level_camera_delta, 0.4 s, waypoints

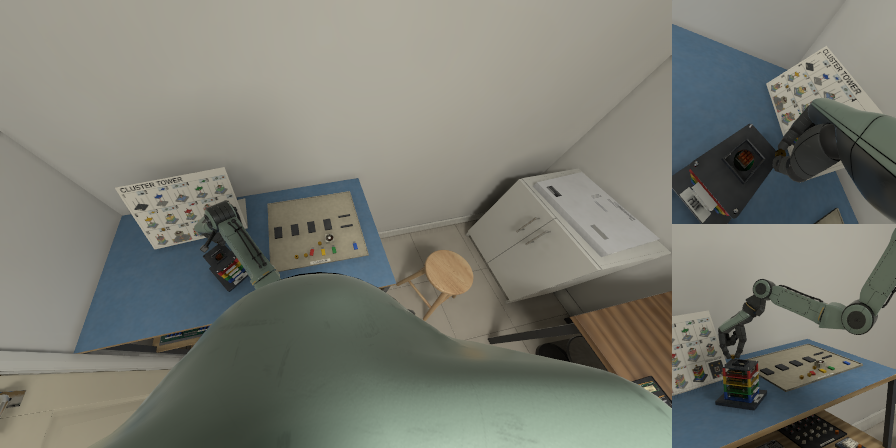R -460 782 409, 0 100 -1, -90 1 44, 2, tips 19 41 148, 21 72 151, 8 53 81, -13 49 72. Base. Camera 941, 0 85 53, 100 0 0

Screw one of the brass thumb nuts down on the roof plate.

R500499500501560500498t501513496i502485495m500501495r500501497 B500500500
